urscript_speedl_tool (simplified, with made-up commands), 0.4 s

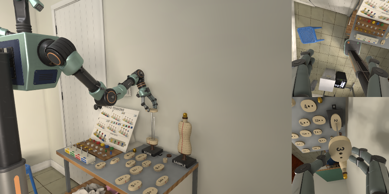R 31 281 1236, 38 90 -22, 66 -10 74, 48, tips 0 -33 145, 12 35 146, -12 29 146. L -738 64 1365, 0 100 0, 87 0 -50, 126, tips 0 75 145, 12 -74 147, -12 -74 147. Base. Camera 591, 0 16 99, 100 2 0

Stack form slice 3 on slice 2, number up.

right: speedl(in_tool([0.020, -0.004, 0.043, 0.00, 0.00, 0.00]), a=5)
right: rq_move(188)
right: set_thumb([0.000, 0.000, 0.000])
right: set_index([0.000, 0.000, 0.000])
right: set_middle([0.000, 0.000, 0.000])
left: speedl(in_tool([0.000, 0.000, 0.000, 0.00, 0.00, 0.00]), a=5)
left: rq_move(0)
left: set_thumb([0.000, 0.000, 0.000])
left: set_index([0.000, 0.000, 0.000])
left: set_middle([0.000, 0.000, 0.000])
set_base([0.000, 0.000, 0.000])
